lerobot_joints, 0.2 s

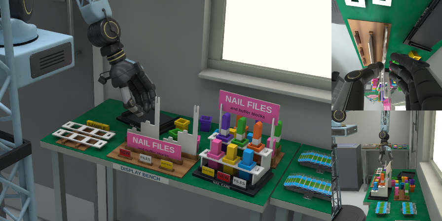R joints -32 58 -29 132 27 -8 -18, 527 -87 919, 14 -45 -88, 99 15 8, 15, tips 0 -21 176, 30 18 178, 0 18 178, -30 18 178. Torso joints 717. Camera -756 -957 1605, 78 48 -41, 53 -85 2
{"j1.pos": -32.3, "j2.pos": 58.3, "j3.pos": -28.6, "j4.pos": 132.1, "j5.pos": 27.4, "j6.pos": -8.4, "j7.pos": -18.2, "grip.pos": 10, "thumb_x.pos": 0.0, "thumb_y.pos": -20.6, "thumb_z.pos": 175.9, "index_x.pos": 30.3, "index_y.pos": 17.7, "index_z.pos": 177.9, "middle_x.pos": 0.0, "middle_y.pos": 17.7, "middle_z.pos": 177.8, "ring_x.pos": -30.3, "ring_y.pos": 17.7, "ring_z.pos": 177.8, "t1.pos": 716.7}

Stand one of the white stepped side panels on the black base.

{"j1.pos": -32.9, "j2.pos": 60.0, "j3.pos": -28.5, "j4.pos": 131.0, "j5.pos": 30.3, "j6.pos": -7.8, "j7.pos": -18.6, "grip.pos": 10, "thumb_x.pos": 0.0, "thumb_y.pos": -21.3, "thumb_z.pos": 175.8, "index_x.pos": 30.3, "index_y.pos": 18.1, "index_z.pos": 178.0, "middle_x.pos": 0.0, "middle_y.pos": 18.1, "middle_z.pos": 178.0, "ring_x.pos": -30.3, "ring_y.pos": 18.1, "ring_z.pos": 178.0, "t1.pos": 717.3}
